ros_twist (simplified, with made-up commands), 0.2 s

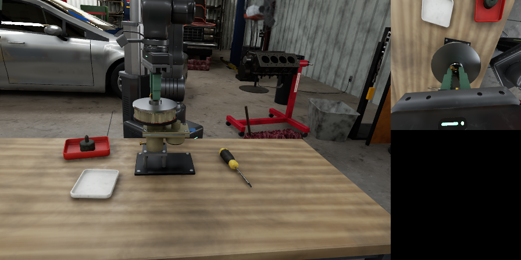R 316 -334 229, 0 0 -100, -89 46 0, 13. Base. Camera 862 -846 439, -56 73 -39, 77 63 7

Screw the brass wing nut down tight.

twist: {linear: {x: 0.000, y: 0.000, z: 0.005}, angular: {x: 0.00, y: 0.00, z: -0.70}}
gripper: {position: 0.000}
cmd_vel: {linear: {x: 0.000, y: 0.000}, angular: {z: 0.00}}
